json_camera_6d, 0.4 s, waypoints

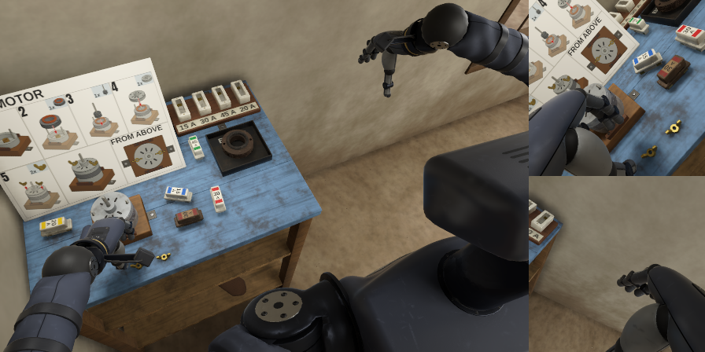R 259 -237 839, -3 54 84, -32 -81 50, 96, tips 15 -12 123, 21 106 124, 4 106 125, -13 107 122, -28 104 102. L -294 157 759, -3 54 84, 12 84 -53, 47, tips 15 -17 125, 23 -79 126, 6 -79 126, -10 -40 66, -21 -39 60. Base. Camera 844, 3 -54 -84
{"right": {"position": [0.259, -0.237, 0.839], "rotation": [-0.947, 0.251, -0.198, -0.318, -0.806, 0.499], "gripper": 0.096, "thumb": [0.015, -0.012, 0.123], "index": [0.021, 0.106, 0.124], "middle": [0.004, 0.106, 0.125], "ring": [-0.013, 0.107, 0.122], "little": [-0.028, 0.104, 0.102]}, "left": {"position": [-0.294, 0.157, 0.759], "rotation": [0.992, -0.084, 0.092, 0.120, 0.838, -0.532], "gripper": 0.047, "thumb": [0.015, -0.017, 0.125], "index": [0.023, -0.079, 0.126], "middle": [0.006, -0.079, 0.126], "ring": [-0.010, -0.040, 0.066], "little": [-0.021, -0.039, 0.060]}, "base": [0.000, 0.000, 0.000]}

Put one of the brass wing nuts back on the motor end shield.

{"right": {"position": [0.259, -0.237, 0.839], "rotation": [-0.947, 0.251, -0.198, -0.318, -0.806, 0.499], "gripper": 0.096, "thumb": [0.015, -0.012, 0.123], "index": [0.021, 0.106, 0.124], "middle": [0.004, 0.106, 0.125], "ring": [-0.013, 0.107, 0.122], "little": [-0.028, 0.104, 0.102]}, "left": {"position": [-0.295, 0.183, 0.801], "rotation": [0.992, -0.086, 0.093, 0.123, 0.839, -0.530], "gripper": 0.026, "thumb": [0.015, -0.026, 0.125], "index": [0.023, -0.068, 0.125], "middle": [0.006, -0.068, 0.125], "ring": [-0.010, -0.040, 0.065], "little": [-0.021, -0.039, 0.060]}, "base": [0.000, 0.000, 0.000]}
